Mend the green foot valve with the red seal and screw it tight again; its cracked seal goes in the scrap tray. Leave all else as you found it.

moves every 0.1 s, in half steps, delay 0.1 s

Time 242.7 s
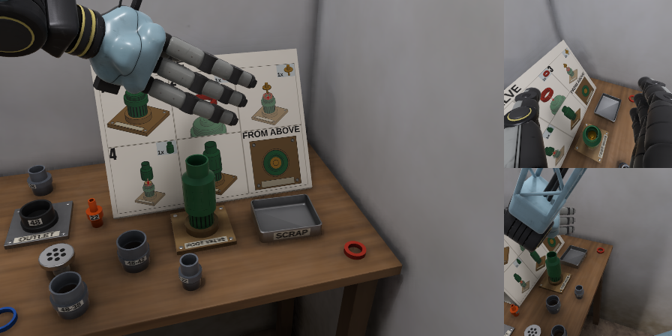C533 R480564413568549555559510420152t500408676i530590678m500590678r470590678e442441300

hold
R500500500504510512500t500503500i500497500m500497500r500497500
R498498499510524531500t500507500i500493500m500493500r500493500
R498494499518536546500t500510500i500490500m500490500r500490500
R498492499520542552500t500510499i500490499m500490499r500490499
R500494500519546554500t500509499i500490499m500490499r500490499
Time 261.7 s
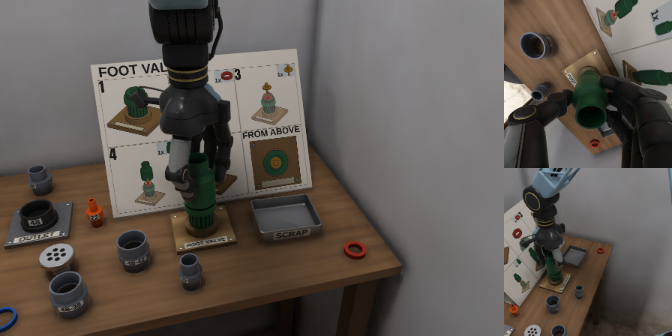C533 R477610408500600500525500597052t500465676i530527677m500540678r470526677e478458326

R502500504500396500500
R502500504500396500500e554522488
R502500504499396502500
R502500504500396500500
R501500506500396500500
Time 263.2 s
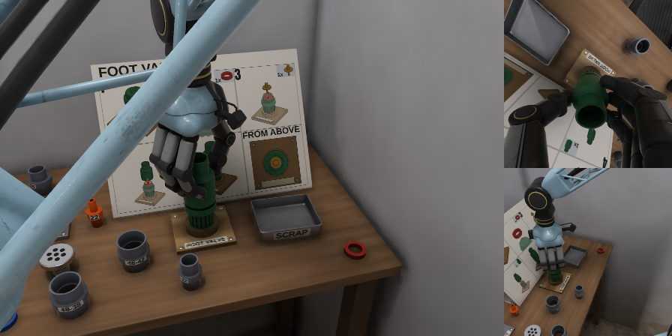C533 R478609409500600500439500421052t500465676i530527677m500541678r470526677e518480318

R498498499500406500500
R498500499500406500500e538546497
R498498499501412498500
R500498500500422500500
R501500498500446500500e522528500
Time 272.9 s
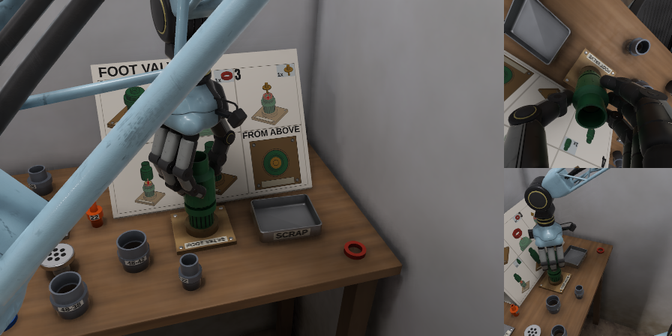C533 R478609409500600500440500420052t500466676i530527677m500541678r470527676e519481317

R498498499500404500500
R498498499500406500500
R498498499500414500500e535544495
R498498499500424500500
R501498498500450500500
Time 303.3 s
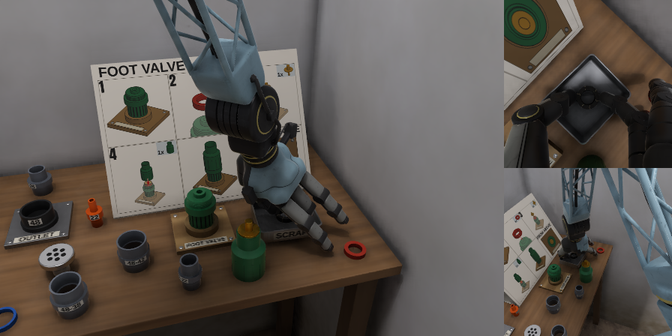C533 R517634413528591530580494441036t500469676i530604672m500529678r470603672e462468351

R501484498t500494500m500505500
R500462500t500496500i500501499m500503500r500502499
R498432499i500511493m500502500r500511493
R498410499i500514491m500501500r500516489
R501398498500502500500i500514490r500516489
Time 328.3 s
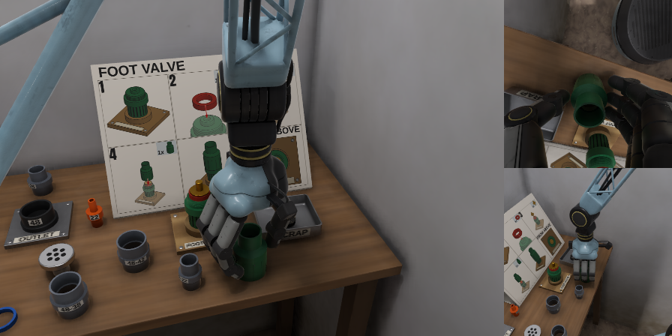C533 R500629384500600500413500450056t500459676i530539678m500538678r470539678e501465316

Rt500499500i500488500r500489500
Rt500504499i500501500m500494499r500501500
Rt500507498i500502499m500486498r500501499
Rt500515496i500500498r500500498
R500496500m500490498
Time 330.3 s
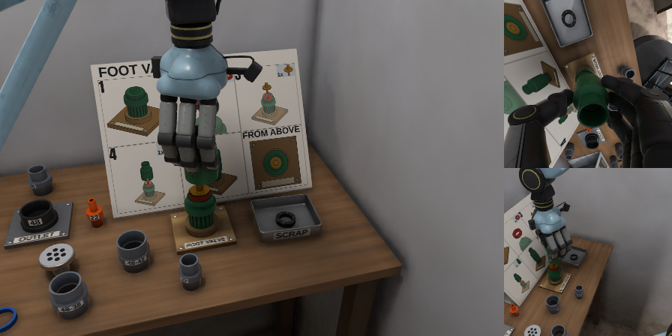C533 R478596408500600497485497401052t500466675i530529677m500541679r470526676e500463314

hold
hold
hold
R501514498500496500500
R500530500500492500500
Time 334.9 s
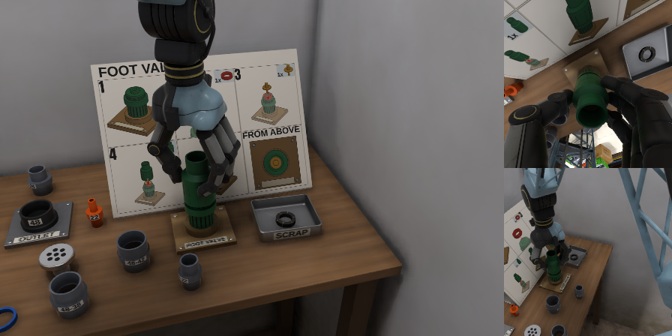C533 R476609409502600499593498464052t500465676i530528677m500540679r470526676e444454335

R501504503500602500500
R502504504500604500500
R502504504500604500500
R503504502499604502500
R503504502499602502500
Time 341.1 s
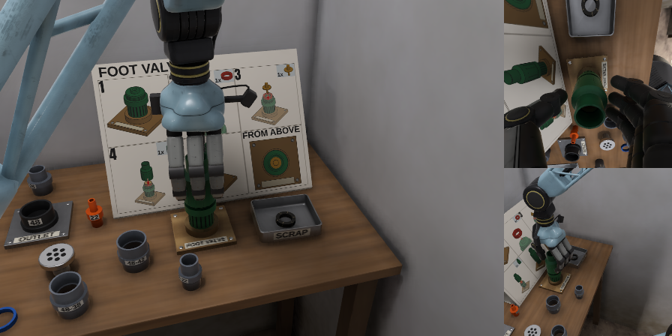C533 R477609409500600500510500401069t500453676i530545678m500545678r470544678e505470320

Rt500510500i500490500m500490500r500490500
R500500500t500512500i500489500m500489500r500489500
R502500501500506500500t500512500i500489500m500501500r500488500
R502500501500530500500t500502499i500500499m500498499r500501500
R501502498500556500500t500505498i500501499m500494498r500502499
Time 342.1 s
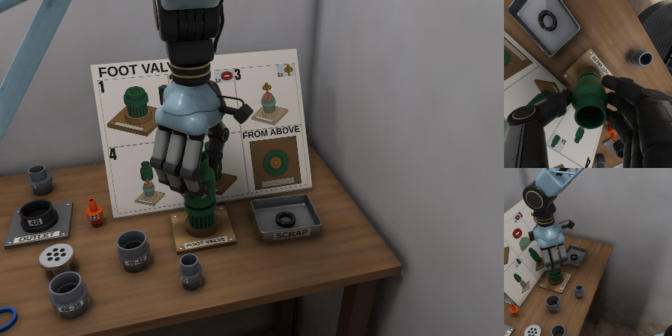C533 R478609409500600500442500419052t500464676i530529677m500540678r470529677e494464322

R499500497500602500500t500513497i500498500m500486498
R499500497500600500500r500498500
R499500497500600500500
R499500497500600500500
R498500499500600500500
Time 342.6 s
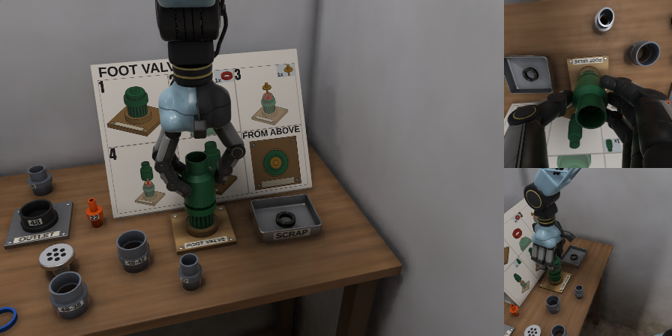C533 R478609409499600500400499496052t500465676i530527677m500540678r470527677e482459325

R498500499498600499500
R498500499498602499500
R498500499500602500500
R497498501501600498500
R497500501498600499500
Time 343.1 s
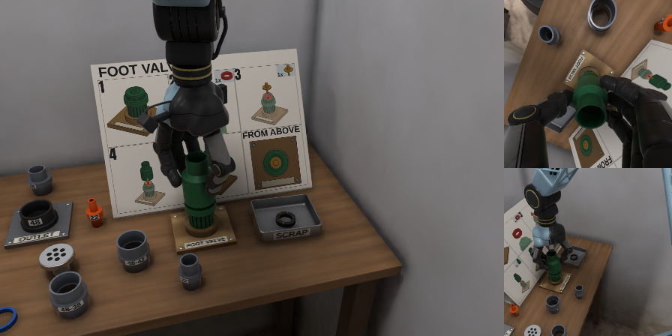C533 R478609408499600500436499577052t500465676i530527677m500540678r470527677e471456327

R497500501498600499500
R497500501500600500500
R499500502500600500500
R499500502500602500500
R499500502498602499500
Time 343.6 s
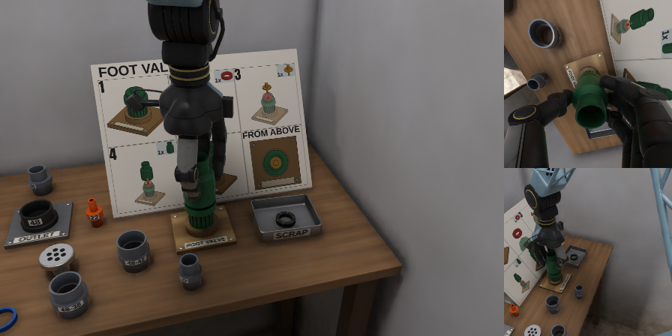C533 R477609408499600500521500598052t500465676i530527677m500540678r470527677e462454330

R499500502498600499500
R501500503499600502500
R501500503500600500500
R501500503500600500500
R501500503498602499500
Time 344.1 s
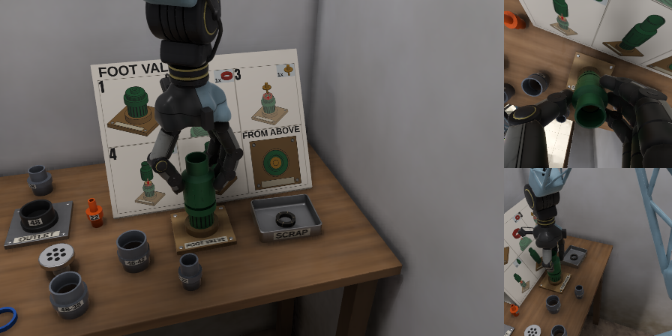C533 R477609408500600500590500543052t500465676i530527677m500540678r470527677e453454333

R502500501499602502500
R502500501499600502500
R502500501499600502500
R502500501498600499500
R502500501500600500500
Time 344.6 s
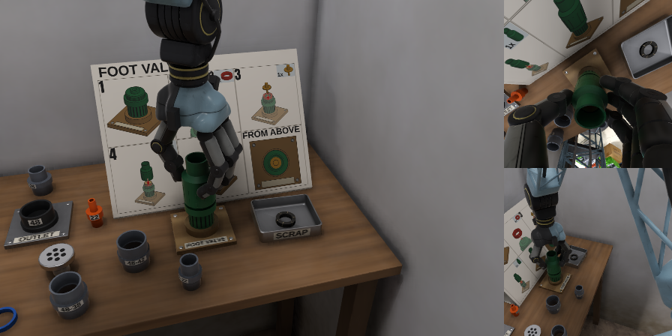C533 R477609409500600500590500455052t500465676i530527677m500540678r470527677e444455336

R503500499500600500500
R503502499499602502500
R501502498499602502500
R501502498500600500500
R501502498500594500500
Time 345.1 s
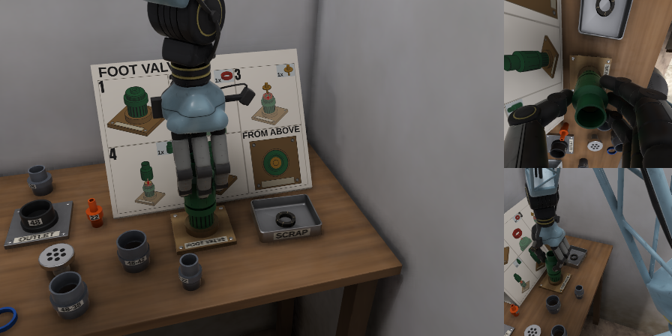C533 R477609409500600500519500402052t500465676i530527677m500540678r470527677e435457340

R501502498498582499500
R499502497499558502500
R498502499500528500500
hold
hold
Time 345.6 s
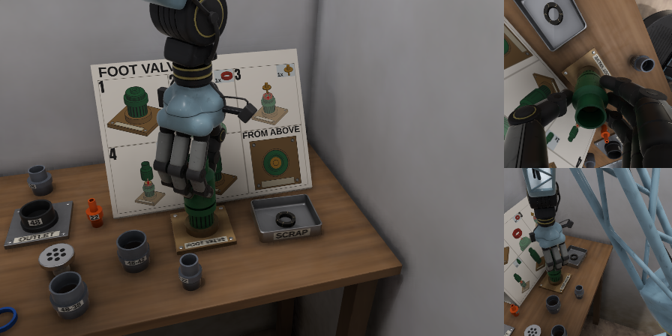C533 R478609409500600500459500409052t500465676i530527677m500540678r470527677e428459343

Rt500510498m500489499
R498500499500496500500t500503500m500496500
Rt500499500i500501500m500501500r500501500
R498502499
Rt500499500i500502500m500501500r500502500
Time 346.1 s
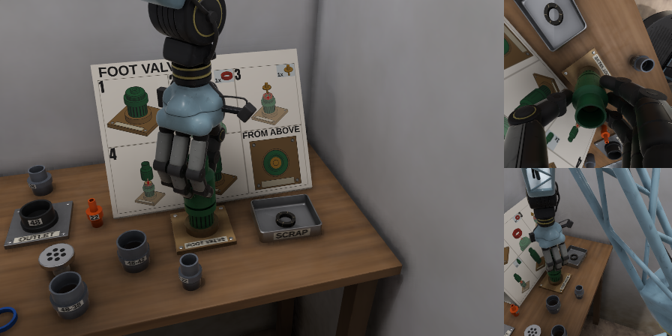C533 R478609409500600500460500408054t500464676i530527677m500541679r470527677e428459343

R498502499500494500500m500501500r500502500
R498500499500470500500t500497500i500503500m500503500r500504500
R498500499500444500500t500493500i500509501m500506500r500509501
R500498500502420501500t500489500i500514501m500509500r500514501
R500498500502406501500t500492500i500513501m500506500r500512501
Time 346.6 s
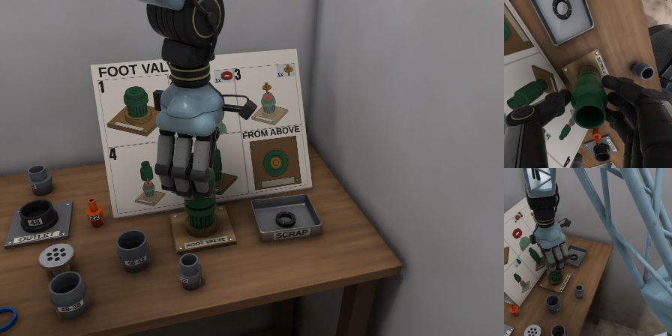C533 R477609409500600500480500402061t500460676i530531677m500544679r470532677e430458342

R500498500500400500500t500496499m500502499
R498500499500400500500m500499499
R498498499502400501500m500498500
R499498497502400501500m500498500r500501500
R499498497503400499500m500497500
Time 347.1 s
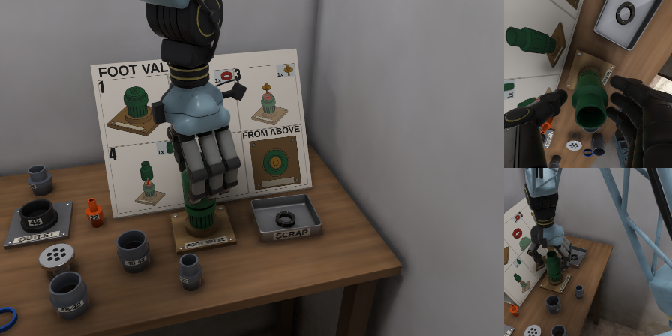C533 R477609409500600500562500422072t500453675i530544678m500548678r470544678e439456338

R498500499501400498500m500497500
R499500497500400500500t500500501
R499500497500400500500
R501500498500400500500m500499500
R501498498500400500500
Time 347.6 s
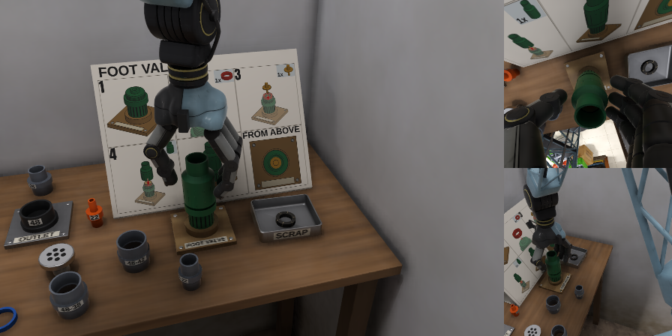C533 R477609409500600500600500501069t500453676i530544678m500545678r470544678e448454335

R501498498500400500500
R502500497500400500500
R502500497499400502500e543502486
R503500499499400502500
R503500499502400501500
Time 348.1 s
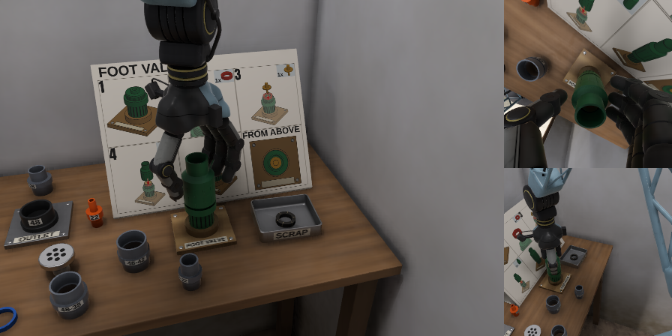C533 R477609408500600500561500580069t500453676i530544678m500545678r470544678e457454332

R501500498502400501500
R501500498500400500500
R504500501500400500500
R503500499500400500500
R503500499500400500500
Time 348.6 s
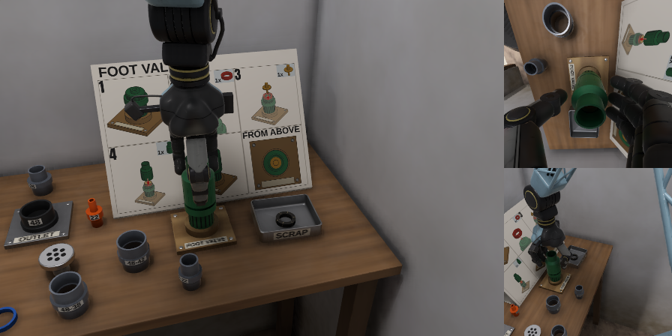C533 R477609408500600500474500597069t500453676i530544678m500545678r470544678e466455329

R502500501500400500500
R501500503500400500500
R502500501500400500500
R502500501500400500500
R502500501500402500500
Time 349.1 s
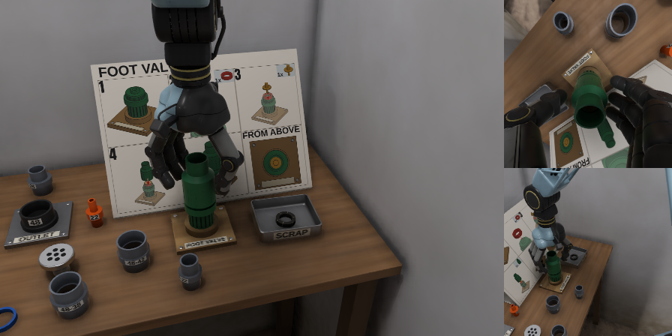C533 R478609408500600500408500539069t500453676i530544678m500545678r470544678e476457326

R501500503500400500500
R501500503500398500500
R499500502500396500500
R499500502500396500500
R499500502500396500500
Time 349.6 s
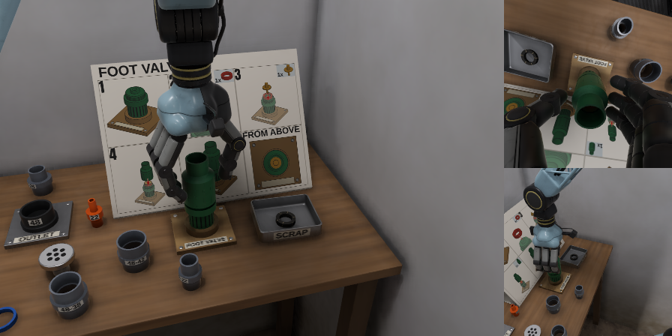C533 R478609409500600500413500451069t500453676i530544678m500545678r470544678e488461323

R499500502500396500500
R497502501499398502500
R497500501500410500500e556532492
R500500500500422500500
R498500499500450500500
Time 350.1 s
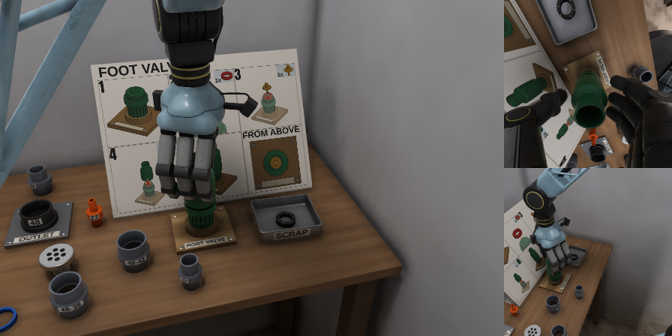C533 R477609409500600500485500401069t500453676i530544678m500545678r470544678e502468321

R498502499500478500500
hold
hold
Rt500501500i500499500r500499500
R500500500500502500500t500504500i500496500m500496500r500496500
Rt500508500i500492500m500492500r500492500
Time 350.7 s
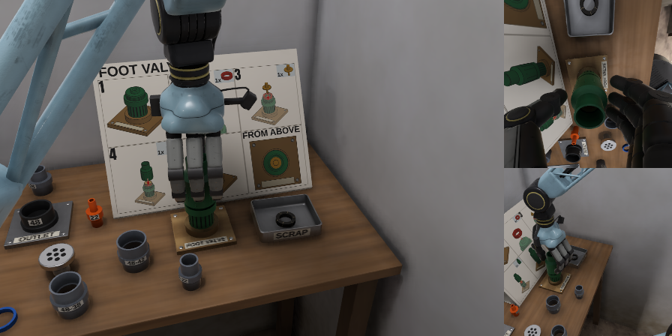C533 R477609409500600500509500400069t500453676i530544678m500545678r470544678e506470320

Rt500510500i500490500m500489500r500490500
R500498500500502500500t500512500i500489500m500489500r500489500
R500498500500506500500t500512500i500488500m500501500r500488500
R502500501500528500500t500503499i500500499m500498499r500500499
R502500501500556500500t500506497i500501499m500493498r500501499
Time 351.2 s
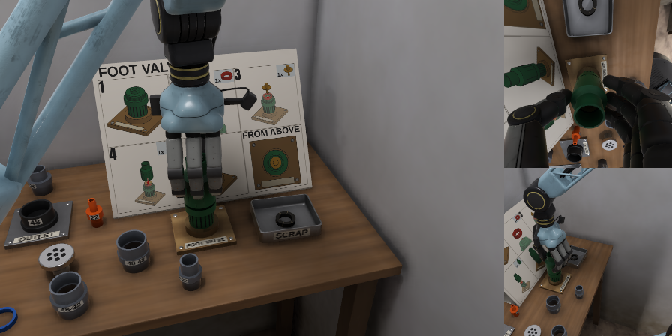C533 R477609409500600500506500400054t500463677i530530678m500539679r470531678e505470320

R501500498500580500500t500510496i500500499m500489498r500500499
R501500498500594500500t500512496i500497499m500489498r500497499
R501498498500602500500t500513497i500495499m500487498r500495499
R502498497500604500500
R499498497500604500500
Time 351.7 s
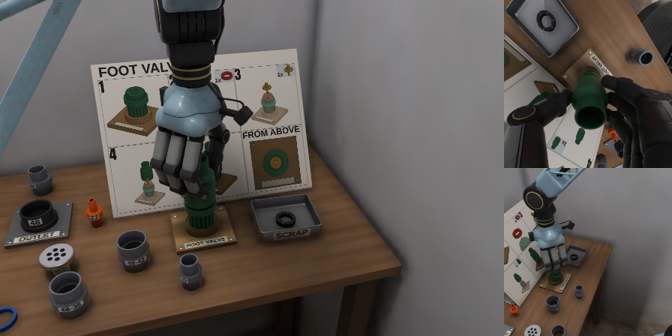C533 R478610409500600500440500420052t500464675i530528677m500540678r470529677e495464322

R499498497500604500500m500486498r500498500
R499498497501604498500t500513497
R499498497501604498500
R499498497500602500500
R498498499500600500500
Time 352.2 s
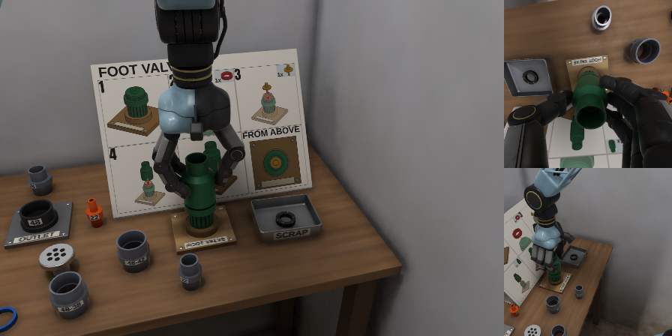C533 R478610408500600500400500501052t500465676i530527676m500540678r470527677e482459325

R498498499498600499500
R498498499498600499500
R498498499500600500500
R497498501501600498500
R497498501498600499500
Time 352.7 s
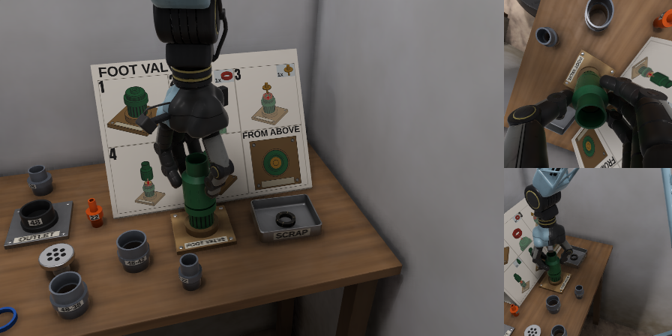C533 R478610408499600500439499579052t500465676i530527676m500540679r470527677e472456328

R497498501498600499500
R499498502500600500500
R497498501500600500500
R499500502498600499500
R499498502498600499500
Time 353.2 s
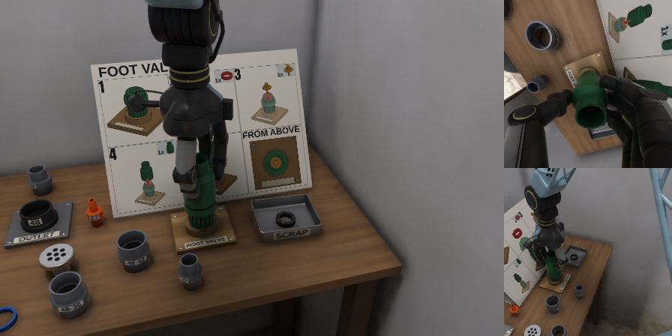C533 R477610408499600501525500597052t500465676i530527676m500540679r470527677e462454330

R499498502500602500500
R501500503499602502500
R501500503499600502500
R501500503497600501500
R500498500498600499500
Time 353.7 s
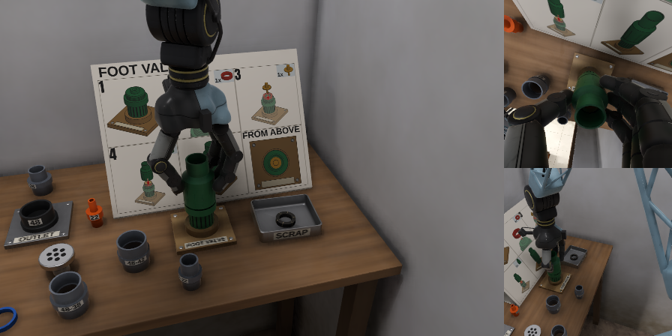C533 R477610408499600500592500540052t500465676i530527676m500540678r470527677e453454333

R502500501500600500500
R502500501500600500500
R502500501499600502500
R502500501499600502500
R502500501499600502500
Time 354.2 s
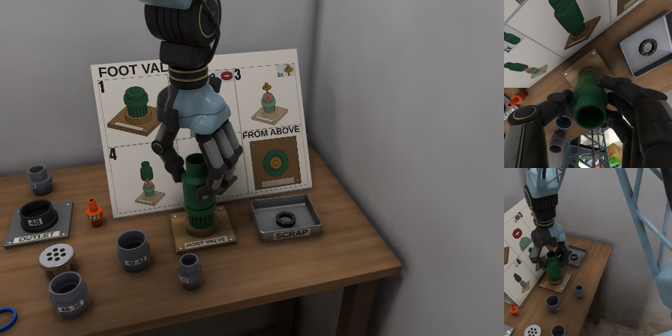C533 R477610409500600500588500452052t500465676i530527676m500540678r470527677e444455337

R501500498500600500500
R501500498500600500500
R501500498500602500500
R501500498499600502500
R501500498499592502500
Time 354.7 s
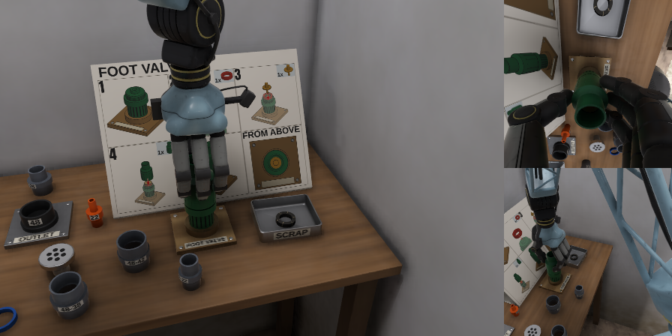C533 R477610409500600500516500401052t500465676i530527676m500540679r470527677e434457340

R501500498500578500500
R499500497500552500500
R498500499500522500500
hold
hold
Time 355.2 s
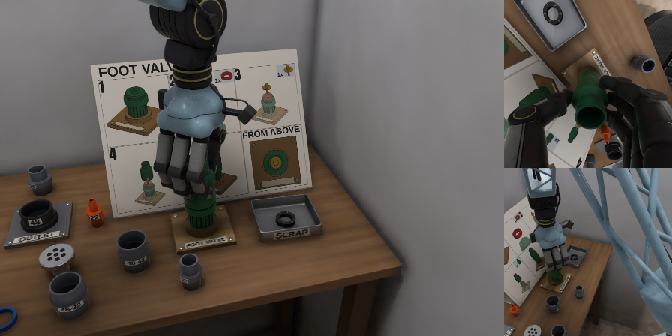C533 R478610409500600500460500409052t500465676i530527676m500540679r470527677e428459343

Rt500508498m500491498
Rt500502500m500498500r500499500
R498500499500498500500t500499500i500501500m500501500r500501500
hold
R498500499500496500500t500499500i500502500m500501500r500502500
R498500499500492500500i500502500m500501500r500502500
R498500499500472500500t500497500i500504500m500504500r500504500
R500500500500446500500t500493500i500511501m500507500r500511501
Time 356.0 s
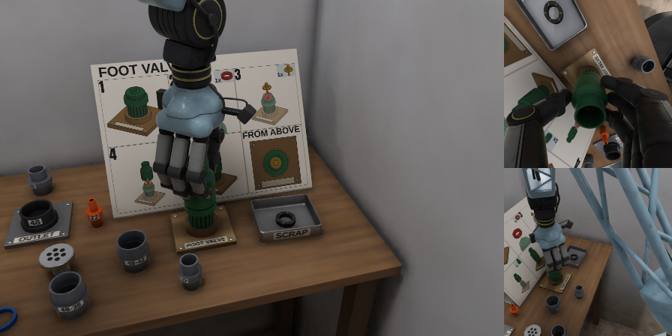C533 R477610409500600500462500407057t500462676i530528677m500542679r470529677e428459343

R500500500500422500500t500489499i500514501m500508499r500514500
R500498500502406501500t500493500i500512501m500505500r500512501
R498498499502400501500m500501500
R498498499503398499500m500498500
R498500499501398498500m500497500
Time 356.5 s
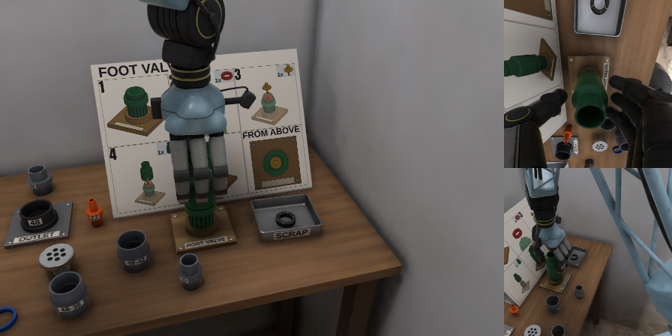C533 R477610409500600500530500405073t500453676i530543678m500550678r470543678e436457340

R498500499500398500500m500497500
R499500497500400500500m500497500
R499498497502400501500
R499498497502398501500
R501498498500398500500
